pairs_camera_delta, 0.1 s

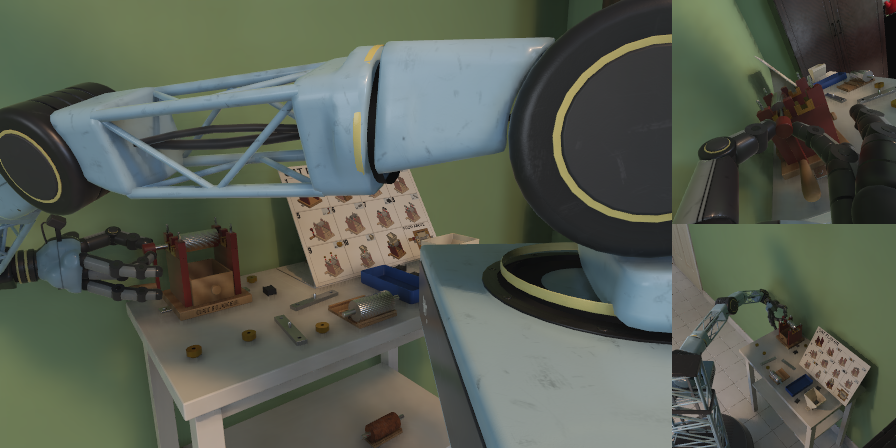R -387 54 870, 86 -11 51, 46 61 -65, 15, tips 0 -21 175, 30 94 176, 0 18 178, -30 94 176. Base. Camera 1155, -4 -98 -22

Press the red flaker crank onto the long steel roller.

position x=+2 y=+0 z=+1 grip=-15 thumb thumb_x=+0 thumb_y=+20 thumb_z=-8 index index_x=+0 index_y=+0 index_z=+0 middle middle_x=+0 middle_y=-33 middle_z=-17 ring ring_x=+0 ring_y=+0 ring_z=+0
